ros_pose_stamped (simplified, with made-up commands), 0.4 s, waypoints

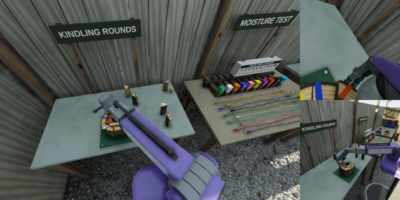R 596 353 135, -8 -8 -99, 90 42 -11, 28, tips 14 25 122, 24 67 123, 7 69 123, -8 29 64, -17 31 56. Base. Head -12 50. Camera 31 156 874, 63 -14 -77, -21 -98 0
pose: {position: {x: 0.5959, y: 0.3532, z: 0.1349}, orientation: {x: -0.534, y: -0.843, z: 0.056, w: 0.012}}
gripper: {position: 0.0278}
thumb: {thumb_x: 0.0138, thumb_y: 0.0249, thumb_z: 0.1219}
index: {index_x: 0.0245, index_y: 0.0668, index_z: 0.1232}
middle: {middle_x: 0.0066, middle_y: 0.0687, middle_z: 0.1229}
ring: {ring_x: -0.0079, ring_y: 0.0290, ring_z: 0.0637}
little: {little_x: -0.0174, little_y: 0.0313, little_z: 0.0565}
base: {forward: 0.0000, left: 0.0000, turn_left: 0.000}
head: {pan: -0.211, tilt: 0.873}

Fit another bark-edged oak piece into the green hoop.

pose: {position: {x: 0.5961, y: 0.3532, z: 0.1269}, orientation: {x: -0.534, y: -0.843, z: 0.057, w: 0.013}}
gripper: {position: 0.0129}
thumb: {thumb_x: 0.0208, thumb_y: 0.0609, thumb_z: 0.1049}
index: {index_x: 0.0212, index_y: 0.0462, index_z: 0.1169}
middle: {middle_x: 0.0055, middle_y: 0.0498, middle_z: 0.1150}
ring: {ring_x: -0.0085, ring_y: 0.0294, ring_z: 0.0622}
little: {little_x: -0.0168, little_y: 0.0313, little_z: 0.0573}
base: {forward: 0.0001, left: 0.0000, turn_left: 0.000}
